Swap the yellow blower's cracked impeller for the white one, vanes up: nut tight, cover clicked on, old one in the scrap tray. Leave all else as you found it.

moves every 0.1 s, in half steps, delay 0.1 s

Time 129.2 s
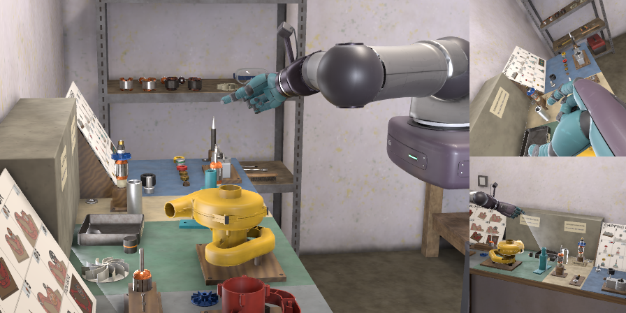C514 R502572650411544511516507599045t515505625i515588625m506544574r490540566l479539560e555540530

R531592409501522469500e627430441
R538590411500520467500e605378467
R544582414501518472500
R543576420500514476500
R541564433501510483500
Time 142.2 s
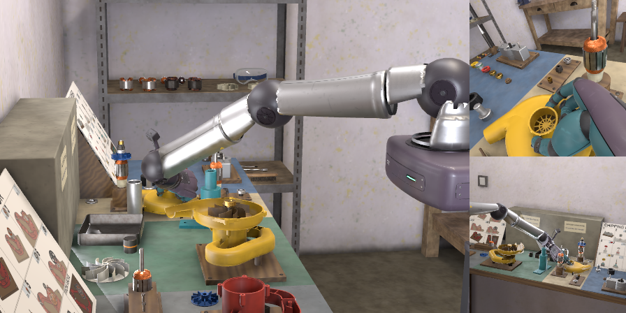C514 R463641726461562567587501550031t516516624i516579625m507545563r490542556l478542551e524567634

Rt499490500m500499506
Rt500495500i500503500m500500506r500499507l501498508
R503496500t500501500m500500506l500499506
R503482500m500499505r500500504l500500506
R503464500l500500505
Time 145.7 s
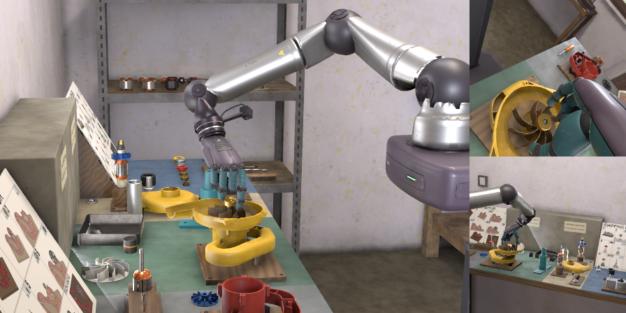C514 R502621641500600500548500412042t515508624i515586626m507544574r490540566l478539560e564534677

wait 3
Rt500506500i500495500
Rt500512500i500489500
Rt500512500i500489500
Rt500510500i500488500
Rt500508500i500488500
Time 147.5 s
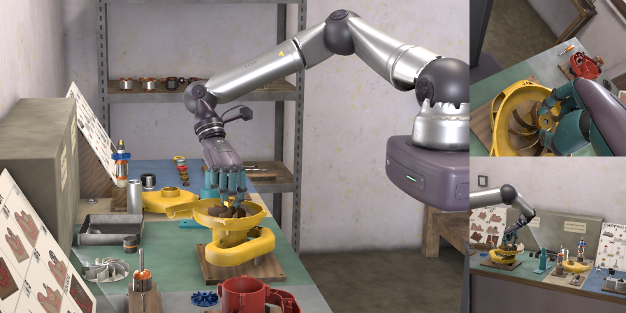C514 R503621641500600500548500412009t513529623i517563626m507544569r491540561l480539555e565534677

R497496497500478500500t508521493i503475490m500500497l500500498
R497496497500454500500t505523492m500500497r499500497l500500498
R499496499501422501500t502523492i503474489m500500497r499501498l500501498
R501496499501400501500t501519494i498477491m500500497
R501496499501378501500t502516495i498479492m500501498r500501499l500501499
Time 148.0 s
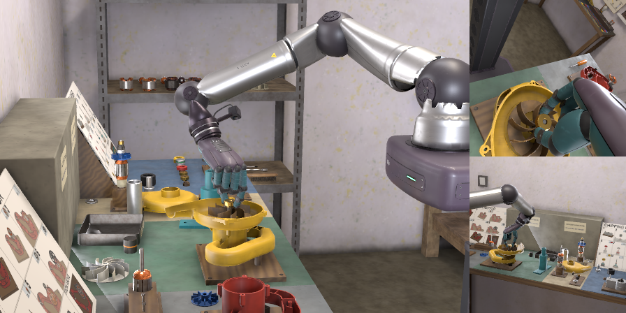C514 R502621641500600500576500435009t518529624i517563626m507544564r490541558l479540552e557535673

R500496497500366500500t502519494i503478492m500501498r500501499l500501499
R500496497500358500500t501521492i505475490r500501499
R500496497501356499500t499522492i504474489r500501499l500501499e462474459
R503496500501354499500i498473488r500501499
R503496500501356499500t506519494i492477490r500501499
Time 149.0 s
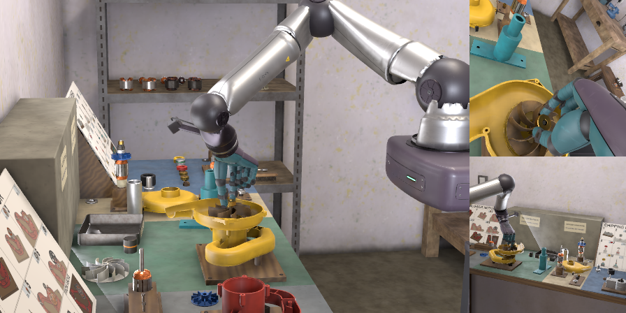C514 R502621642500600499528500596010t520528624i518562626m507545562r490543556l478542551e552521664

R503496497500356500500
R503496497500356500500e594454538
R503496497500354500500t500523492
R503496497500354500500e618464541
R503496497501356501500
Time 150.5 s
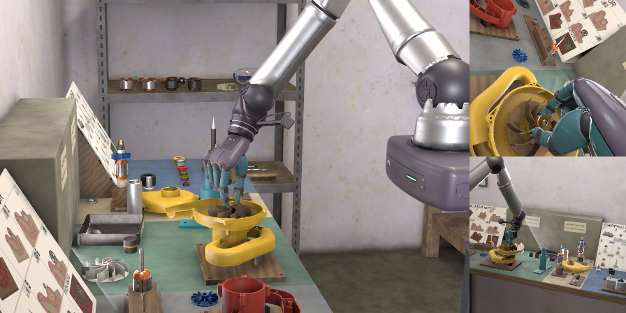C514 R502620641499600500459500409010t520528624i518561626m507545562r490543556l478542551e565500659

R501496501500356497500
R501496501501356499500
R499496501501356499500
R499496501501356499500
R499496501501368499500
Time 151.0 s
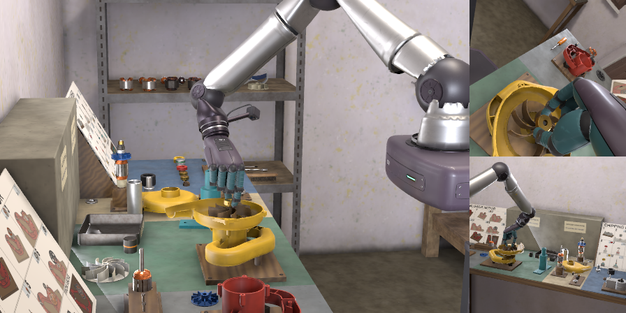C514 R502620641499600500556500417010t518528624i518562626m507545562r490543556l478542551e549510655

R499496501501386499500
R497496500501420499500
R497496500500454500500
hold
hold
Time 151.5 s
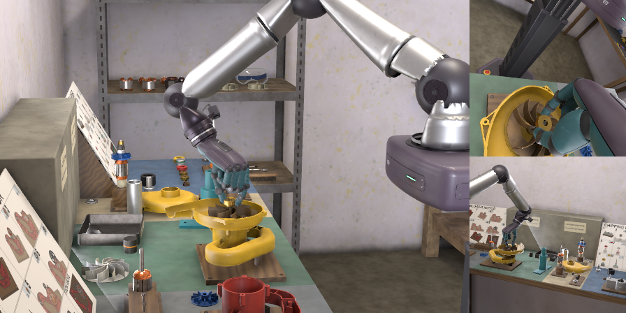C514 R502620641500600499591500459010t518528624i518562626m507545562r490543556l478542551e543512649

hold
hold
R501498499500500500500
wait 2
R501498499
Rt501519494i501479492
Rt500507498i500492497
Rt500499500i500501500
R501498499t500497500i501503500
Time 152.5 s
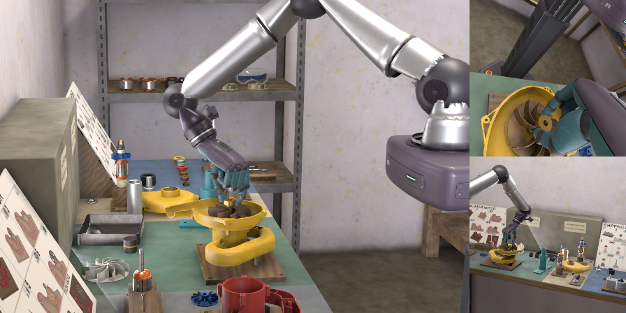C514 R502620641500600499592500460012t517527624i517563626m507545562r490543556l478542551e543513649

Rt500495500i501504500
Rt499491500i500510499m500499505r500498503l500499501
Rt498495500i498509499m500498507r500498506l501498505
Ri497505500m500498508r500499505l500499504
Rt499501500m499500506r500500503l500499503
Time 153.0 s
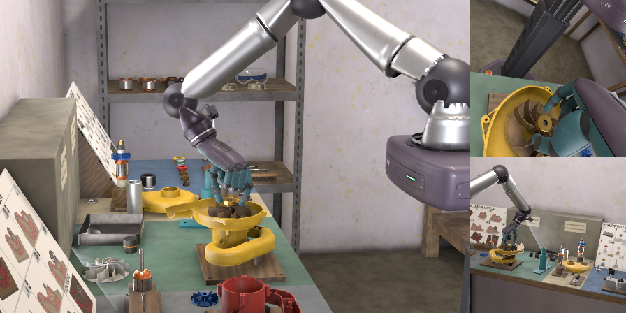C514 R502620641500600499592500460023t516520624i516574625m507543569r490541561l478540555e543513649

Rm499501504r500500502l501498503
Rm500501503r500500502l501498503
Rr500500502
Rr500500502
Rr500500502l500501501
Rr500500502
Rl500501501
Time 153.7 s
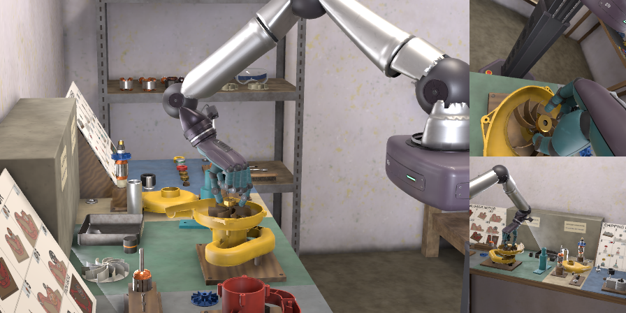C514 R502620641500600499592500460023t516520624i515573626m507544574r490541566l479539559e543513649

Rl500500501
hold
hold
R503500500501502501500
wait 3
R499496499
R496494498499504499500
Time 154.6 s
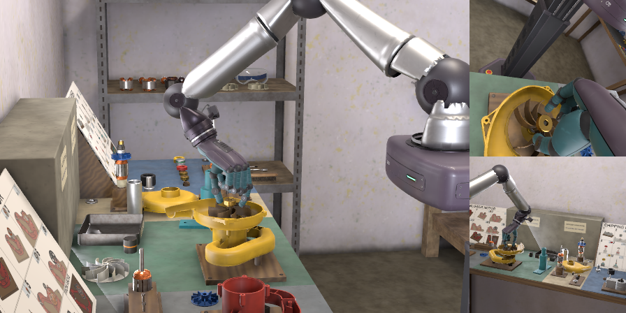C514 R502620641500600500591500459023t516520624i515573626m507544574r490541566l479539559e543512649

R494494497499522499500
R497496497500548500500
R500498500500578500500
R503498500500602500500
R503500500500620500500
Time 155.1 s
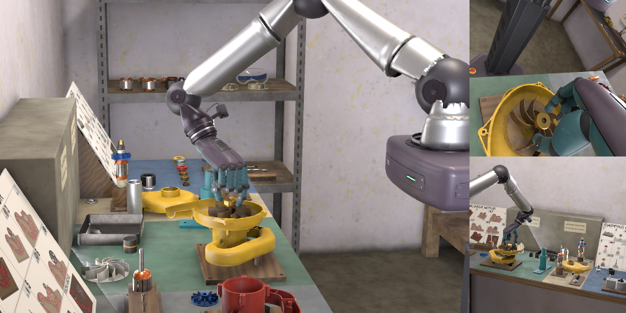C514 R501620641500600500571500429023t516520624i515573626m507544574r490541566l479539559e546512653

R503498500500634500500
R503498500500640500500
R503496500499644501500
R501498499499646501500
R501498499499646501500
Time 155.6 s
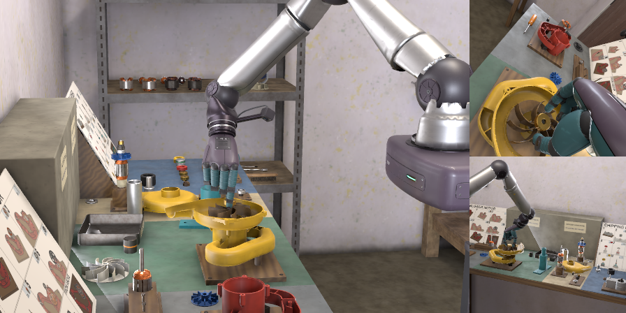C514 R501620641500600500482500402023t516520624i515573626m507544574r490541566l479539559e561504659

R501498499500646503500
R503496500501644501500
R504498502501640501500
R507500502501634499500
R511502501501634499500e569544567
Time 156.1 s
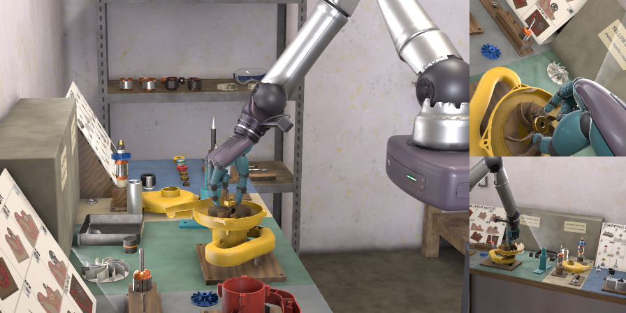C514 R501620641500600500407499462023t516520624i515573626m507544574r490541566l479539559e576497663

R510498499501636499500e538558563
R506494500501642501500
R501494499503644503500
R500496497503644503500e409542489
R502498496503644500500
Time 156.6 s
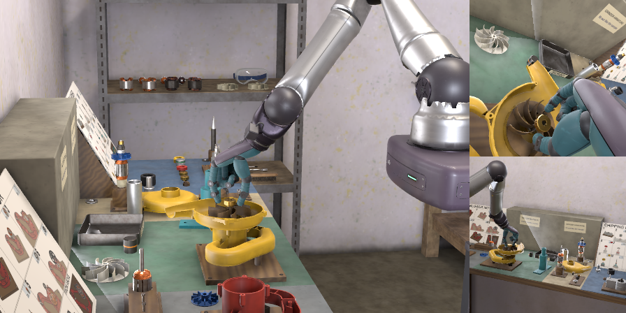C514 R501620641500600499417501556023t516520624i515573626m507544574r490541566l479539559e575508670

R503496497503644500500e386542463
R503496497501644499500
R503498494503644497500e400552464
R503498494503646497500
R503498494503646497500
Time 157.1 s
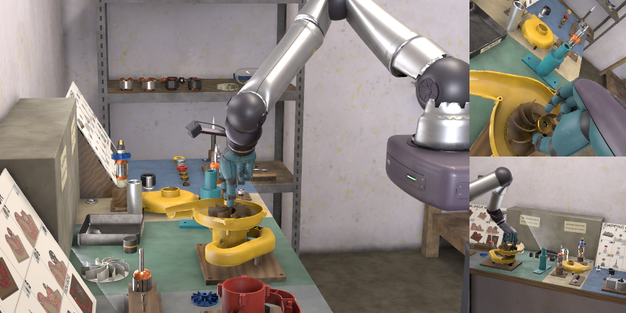C514 R501620642499600499505501600023t516520624i515573626m507544574r490541566l479539559e554516664

R502498496501644499500e444560483
R502498496500644497500
R502498496499644499500
R502498496499644499500
R501498499500644500500
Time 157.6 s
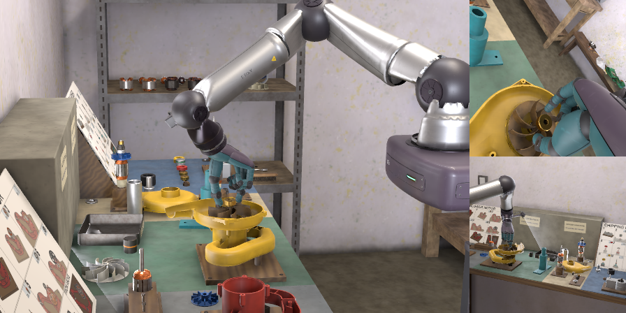C514 R502620641500600500588500548023t516520624i515573626m507544574r490541566l479539559e547527662

R501498499500644500500
R501500499499644499500e535532541
R501500499499644499500e553536555
R500500500499644499500
R501498501500632500500
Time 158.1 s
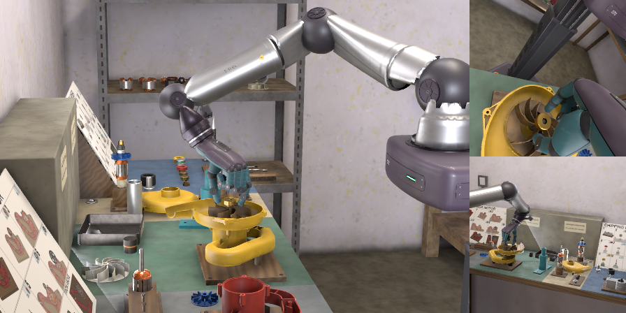C514 R502620641501600500587500450023t516520624i515573626m507544574r490541566l479539559e553533670

R501498501499614501500e576504550
R501498499499578501500
R501498499499544501500
hold
hold
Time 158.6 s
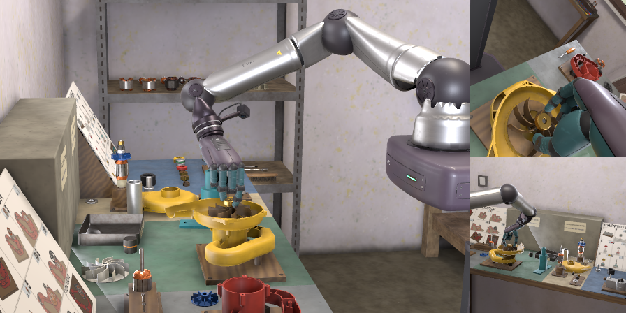C514 R502620641501600500549499413023t516520624i515573626m507544574r490541566l479539559e564534677

R501498499
hold
R503498497t499507501i500491500
R506500497501500501500t499511501i500487500
Rt499511500i500488500
R507500499t500506499i500498499
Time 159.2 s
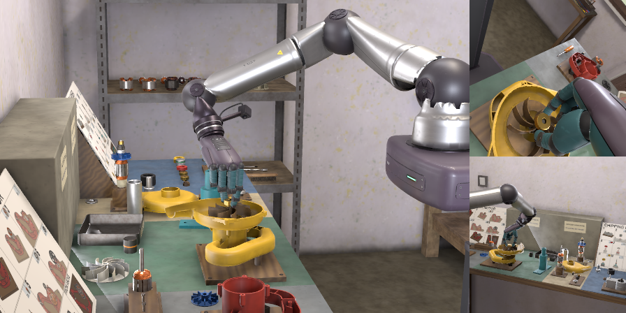C514 R502620641500600500548500413011t515528625i515565626m507544574r490541566l479539559e564533677

R504500499500492503500t501505498i501492498
R503500497500472503500t502512496i503485495m500500498r500500498l500501498
R503498497500446500500t503519494i504478493m500500497r500500497l501500497
R503498497500418500500t502521493i504478492m500500497l501501497
R503498497500396500500m500500497r500500497l501501497
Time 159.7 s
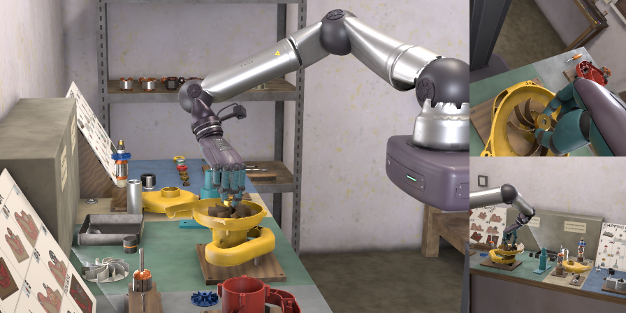C514 R502620641499600500568500427010t515529624i516563626m507544571r490541563l479539557e560534675

R503498497500376500500m500500497r500500497
R503498497501364499500m500500497l500500498
R503498497503358500500m500500497r500500497l500500498
R503498497503356500500e465476462
R503498500500356500500m500500497r500501497l500501498
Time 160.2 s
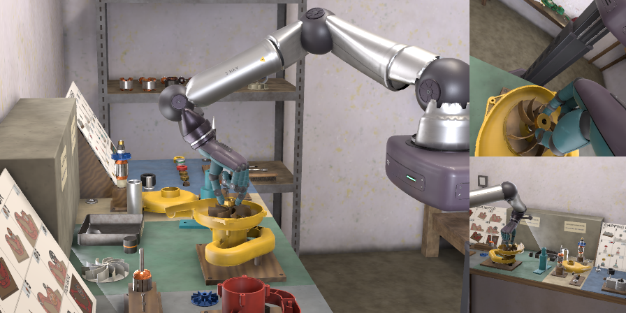C514 R502620641499600499599501511009t515529624i516563626m507544567r491541559l479540553e548531666

R503498500500356500500
R503498500500356500500t502520494m500500497r499501498l500501498
R503498500503356500500e521450497
R503498500503356500500
R501498499500356500500m500501499r500502499
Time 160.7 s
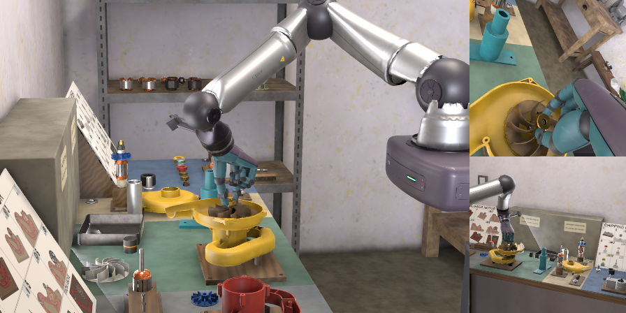C514 R502620641500600499543501590010t515529624i516563626m507544563r490542556l478541551e550522663

R501498499500356500500e567450526
R501498499500354500500
R501498499500354500500e599456540
R501498499500354500500
R501498499500356500500e617464539
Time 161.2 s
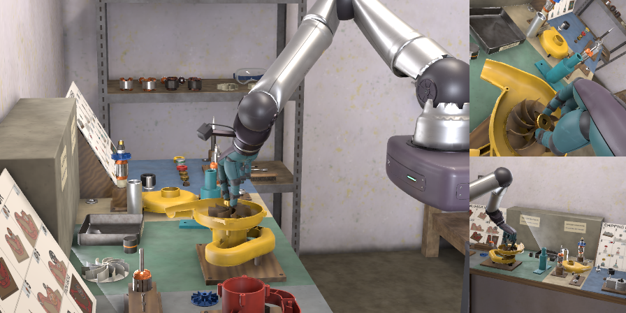C514 R502620642501600499445501583010t515529624i516563626m507545563r490543556l478541551e567512669

R501498499500356503500
R503498497500358503500
R503498497499360501500t503521494e556444481
R503500497499366501500
R500498497499370501500
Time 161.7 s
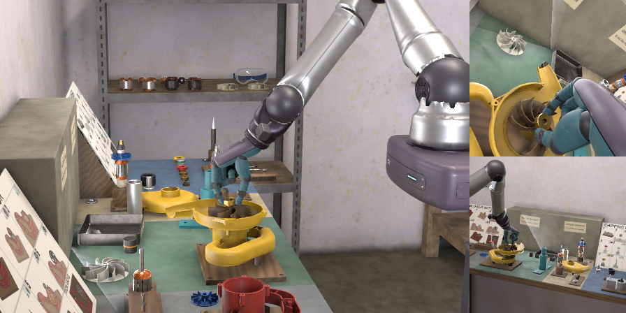C514 R502620641502600501400502499010t515530624i516564626m507545563r490543556l478541551e582502669

R499496499497368503500
R499496499499364501500
R500496497499360499500
R501498499500356497500e417534481
R503498497500356497500
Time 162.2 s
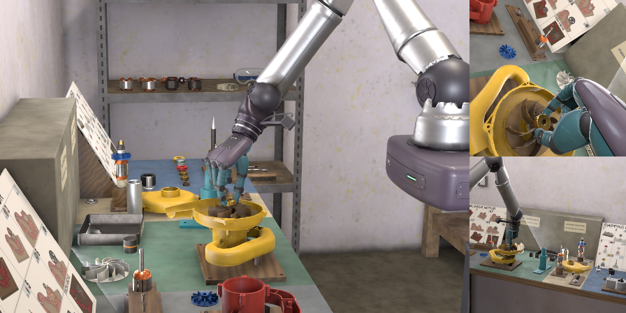C514 R502620641499600501444500417010t516528625i516563625m507545563r490543556l478541551e567498658

R503498497500356497500
R503498497500356497500
R503498497500356497500
R501498499500356497500e420548462
R503498500500358497500
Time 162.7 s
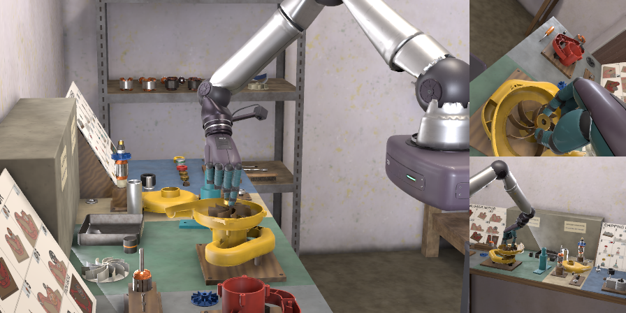C514 R502620641498600500542501409010t516529625i516563626m507545563r490543556l478541551e551508655

R503498500501372499500
R504498502501392499500
R504498502501426499500
hold
R501498501
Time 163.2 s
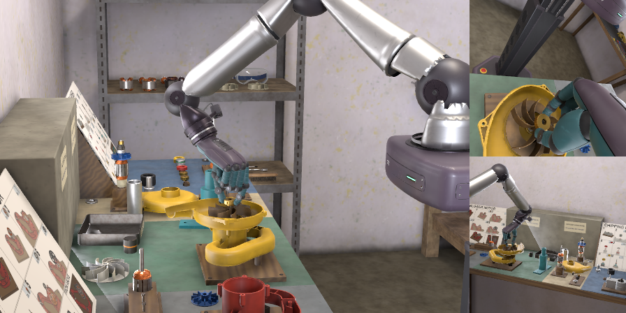C514 R502620641499600500591500458010t516529625i516563626m507545563r490543556l478541551e543511648

hold
hold
R501498501500504500500t503518494i502482494
R501498501500512500500t501508498i501492498
R501498501500528500500t500499500i500501500
R503498500500550500500t500497500i500502500
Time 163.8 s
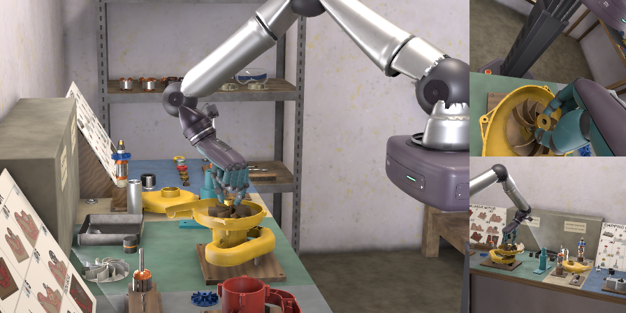C514 R502620641500600500590500457011t515528625i516564626m507545563r490543556l478541551e543512648

R503498500500578500500t501495500i500504500
R503498500501604501500t501491500i500508500m500499504r500498504l500500502
R501498499501626501500t500494500m500499506r500499503l500499503
R501498499499642501500m500500506r500498507l501498506
R501498499499650501500i500501500m499500506r500500504l500499504
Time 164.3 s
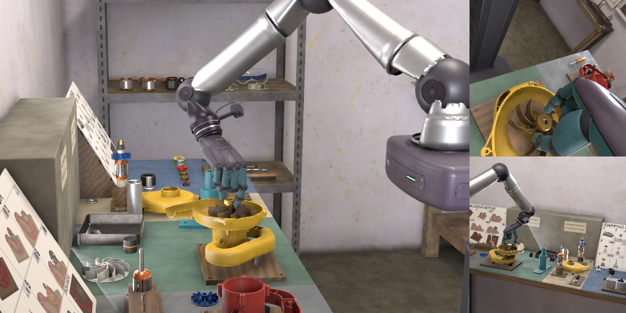C514 R502620641500600501547501412023t515520625i516573626m507544567r490542559l478541553e552508655

R501498499499654501500t500501500m499500505r500500504l500500503
R501498499499656501500m500499504r500500502l500500502e582440510
R501498499499656501500m500500502r500500502
R503498500500656503500l500500502
R503498500501654501500r500499501
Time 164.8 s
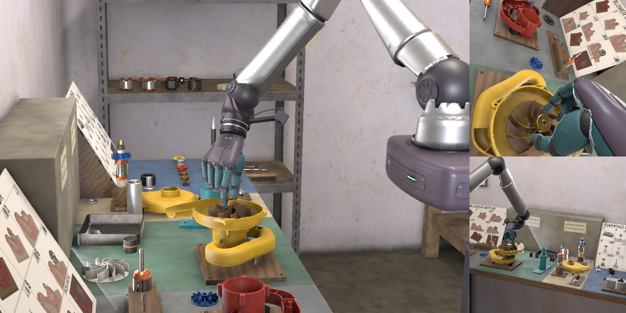C514 R501620641500600500445500417023t515521625i516574626m506544574r490541564l478540558e568497657

R507500502500646500500r500499501l501500501
R513500502500636497500r500499501e592548584
R513500502500632497500e567568585
R508496500501634499500l500499500e520570563
R501494499503640503500
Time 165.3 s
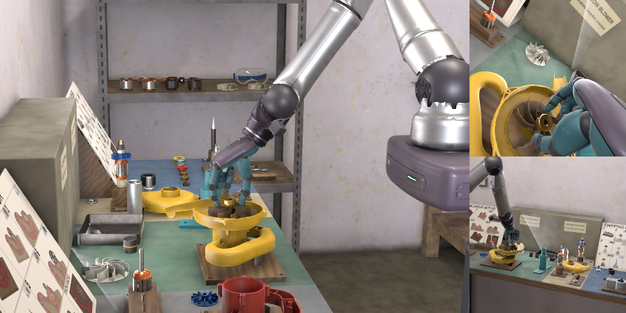C514 R502620641502600500400502501023t515521625i516574626m506544574r490540566l479540559e582504670

R499494499503646503500
R500496497503650503500e392542479
R500496497503654500500e378544465
R503498497504654499500
R504498496503654497500e390554459
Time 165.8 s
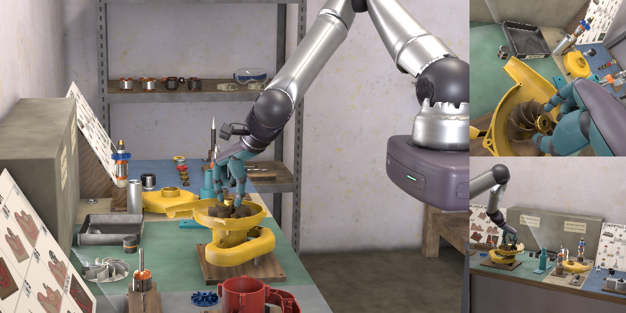C514 R502620642500600498450502587023t515521625i516574626m506544574r490540566l479539559e563513668

R506498495503654497500
R506498495501656499500
R505498493500656497500e440560482
R503498494500656497500e458560492
R503498494500654497500
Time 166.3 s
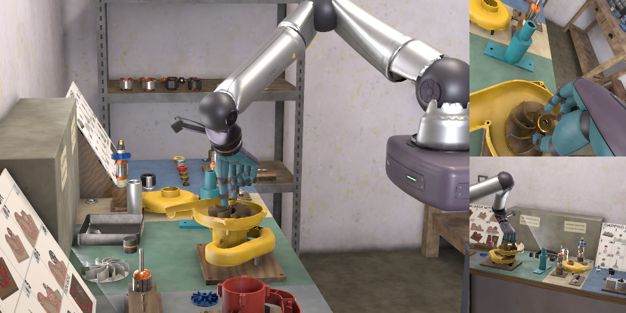C514 R502620641499600499554501584023t515521625i516574626m506544574r490540566l479539559e549524663

R502498496500654497500
R502498496499654499500e507546526
R501498499499654499500
R503498500500654500500
R503498500500654500500e565532560
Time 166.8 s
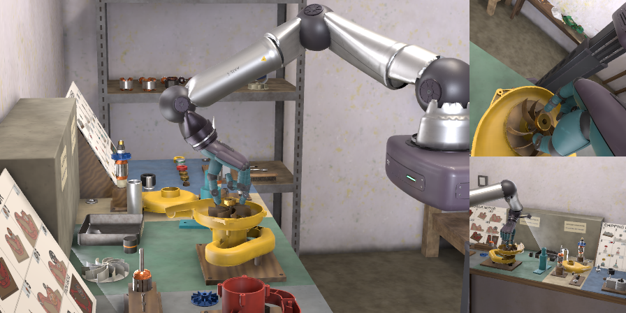C514 R502620641499600500600501491023t515521625i516574626m506544574r490540566l479539559e550532668

R501498499500646500500
R501498499497628500500
R501498499497596500500
R501498499499558501500
R500498497499528501500
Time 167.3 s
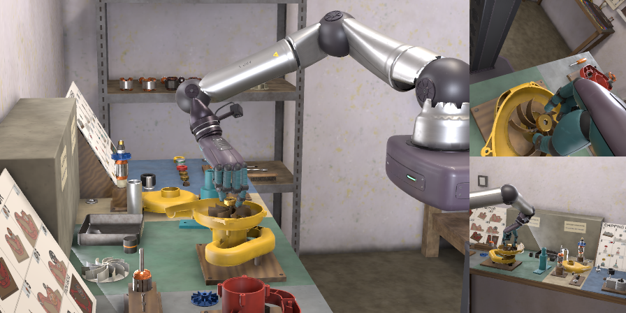C514 R502620641500600501555500417023t515521625i516574626m506544574r490540566l479539559e564534677

hold
hold
hold
R504498499t499504500i499495500
Rt500513500i500486500
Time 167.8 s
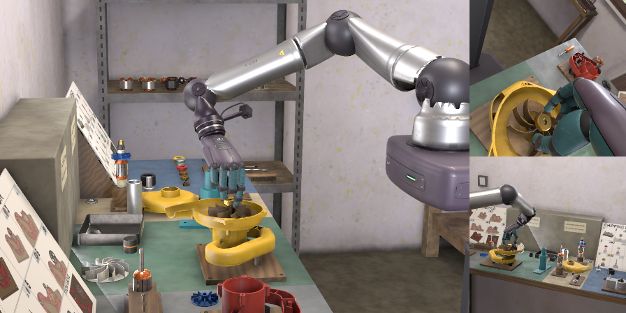C514 R502620641500600500549500413021t515522625i515573626m506544574r490540566l479539559e565534678

Rt500510500i500489500
R503498500500496500500t501508499i501492498
R501500499500476500500t501513496i502487495m500500497r500500497l500501498
R501500499500452500500t502520493i503480492l501500497
R502498496500422500500t502520493m500500497r500500497l501501497
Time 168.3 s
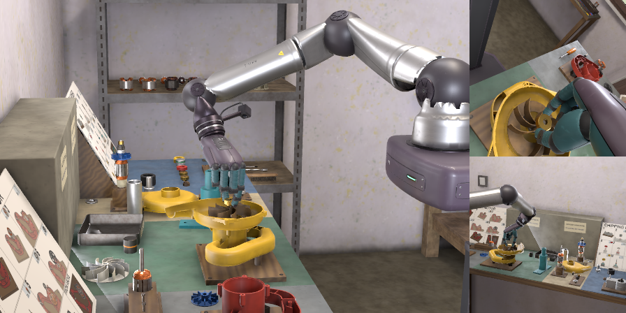C514 R502620641500600500558500418010t516529625i515564625m506544572r490540564l479539558e563535677

R502498496500400500500t501518494i503483494m500500497r500500497l501501498
R502498496500380500500t500519494i503481494m500500497r500500497l500500498
R502496496500366500500t500520493i503480493m500500497r500500497l500500498
R503496497500358500500m500500497r500500497l500500498e448484455
R504496496501356499500m500500497l500501498e458460451
